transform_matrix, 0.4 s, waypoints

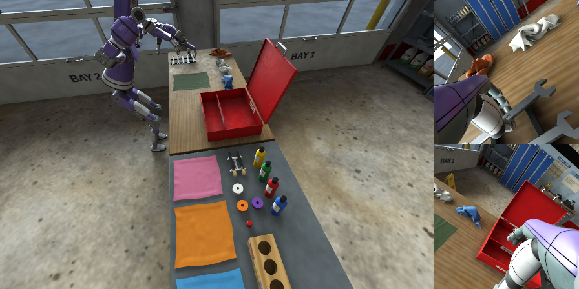R 410 -413 1265, 0 0 -100, 100 0 0, 96, tips 15 -12 123, 21 106 124, 4 106 125, -13 107 122. L 536 333 898, 0 0 -100, -100 -6 0, 10, tips 16 -36 124, 20 -61 125, 4 -60 125, -13 -58 121. Base. Camera 578 -1569 1734, 6 64 -76, 99 -12 -2
right matrix: 0.001 1.000 0.000 0.410 1.000 -0.001 0.000 -0.413 0.000 0.000 -1.000 1.265; gripper: 0.096; thumb: 0.015 -0.012 0.123; index: 0.021 0.106 0.124; middle: 0.004 0.106 0.125; ring: -0.013 0.107 0.122
left matrix: 0.059 -0.998 -0.001 0.536 -0.998 -0.059 -0.003 0.333 0.003 0.002 -1.000 0.898; gripper: 0.010; thumb: 0.016 -0.036 0.124; index: 0.020 -0.061 0.125; middle: 0.004 -0.060 0.125; ring: -0.013 -0.058 0.121
base: 0.000 0.000 0.000

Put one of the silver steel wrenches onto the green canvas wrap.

left matrix: 0.060 -0.998 -0.002 0.528 -0.998 -0.060 -0.003 0.284 0.003 0.002 -1.000 0.936; gripper: 0.000; thumb: 0.017 -0.055 0.116; index: 0.020 -0.050 0.121; middle: 0.004 -0.053 0.122; ring: -0.012 -0.056 0.120
